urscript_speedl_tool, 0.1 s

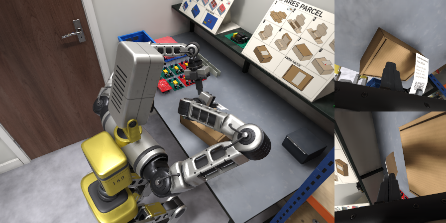R 192 703 723, 65 50 57, -38 86 -33, 0. L 142 728 840, 20 90 -38, 84 -36 -41, 0. Base. Camera 876, -2 71 70, 100 3 0

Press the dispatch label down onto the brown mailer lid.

speedl(in_tool([0.000, 0.000, 0.000, 0.00, 0.00, 0.00]), a=5) # right
rq_move(255) # right
speedl(in_tool([0.000, 0.000, 0.000, 0.00, 0.00, 0.00]), a=5) # left
rq_move(253) # left
set_base([0.000, 0.000, 0.00])
